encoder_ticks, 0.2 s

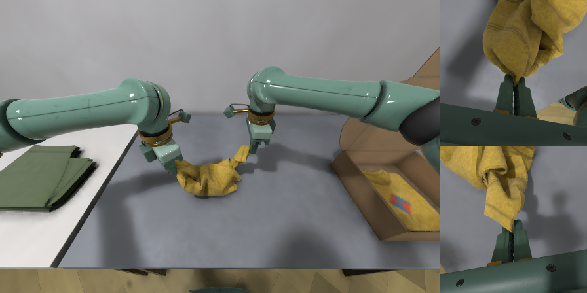R joints 106 27 -93 94 128 -108 10, 520 -109 143, 0 -1 -100, 100 1 0, 4. L joints 101 39 -85 118 130 -115 67, 435 140 150, 0 -1 -100, -77 -64 0, 4. Torso joints 259. Base. Head 0 45. Camera 181 0 496, 71 0 -71, 0 -100 0
3249,2361,984,3120,3504,824,2165,4,3195,2496,1075,3391,3523,744,2806,4,259,0,0,2048,2047,2560

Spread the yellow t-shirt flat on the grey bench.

3286,2379,985,3140,3551,800,2178,0,3214,2502,1105,3379,3580,698,2743,2,258,0,0,2048,2048,2560
